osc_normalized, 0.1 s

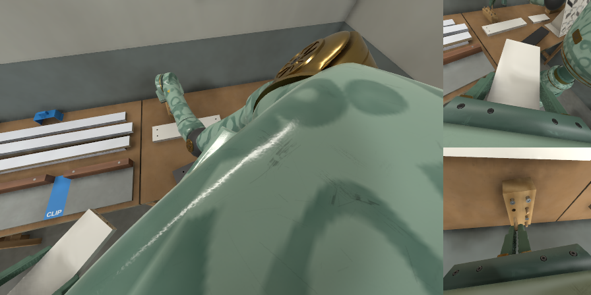R 580 -396 99, 48 -28 -83, 51 86 0, 6. L 323 213 249, 0 -76 -64, -100 -1 0, 90. Base. Head -58 63. Camera 65 -53 659, 24 -38 -89, -85 -53 0

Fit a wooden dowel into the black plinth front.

[-0.052, 0.011, 0.087, 0.000, 0.000, 0.042, 1.00, 0.000, 0.000, 0.000, 0.000, 0.000, 0.000, -0.44, 0.000, 0.000, 0.000, 0.000, 0.000]
